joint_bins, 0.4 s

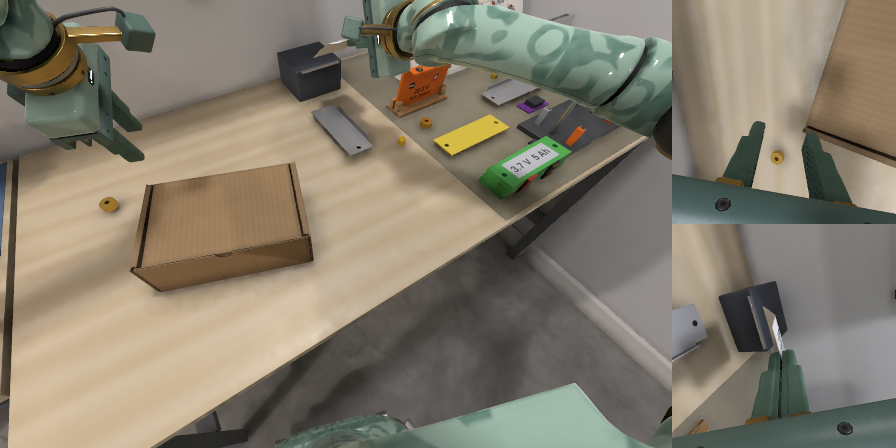R joints 98 44 -81 97 49 -50 -22, 741 -171 180, 88 29 -38, 37 12 92, 0. L joints 130 42 -104 110 117 -94 6, 568 184 160, 35 0 -94, -94 -1 -35, 36. Torso joints 190. Base. Camera 205 -16 410, 55 -13 -82, -22 -98 0

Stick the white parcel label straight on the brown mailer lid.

128 129 129 131 128 126 130 0 129 129 128 131 128 128 130 83 128 114 131 128
